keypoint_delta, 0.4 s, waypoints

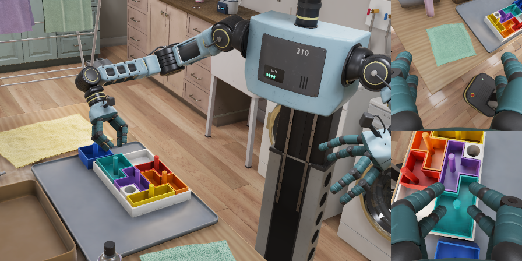R -206 733 1319, 45 74 -50, -74 -1 -67, 31, tips 19 -24 131, 19 24 131, -19 23 131, -19 -23 131. L 322 512 853, -73 67 13, 2 -16 99, 112, tips 19 66 131, 19 -66 131, -19 -66 131, -19 66 131. Base. Camera 1719, 3 45 89, 100 -6 0

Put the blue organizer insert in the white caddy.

R495495560436498438421499485t500500500i500500500m500500500r500499500 L500500500499500500499500500 B500500500
